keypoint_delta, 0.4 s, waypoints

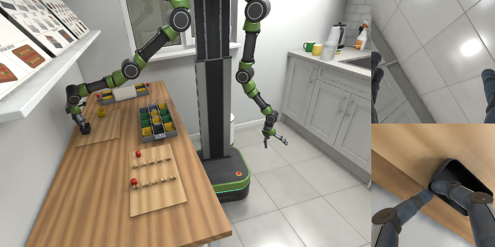R -729 623 1097, 0 100 0, 86 0 -51, 13, tips 0 -9 145, 12 7 145, -12 37 147. L 563 987 1192, 44 87 -24, -75 50 43, 126, tips 0 75 145, 12 -74 147, -12 -74 147. Base. Camera 1539, -5 53 85, 100 10 0

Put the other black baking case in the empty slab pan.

R500500500504500497495500502t500503499i500495497m500500500 L500500500 B500500500
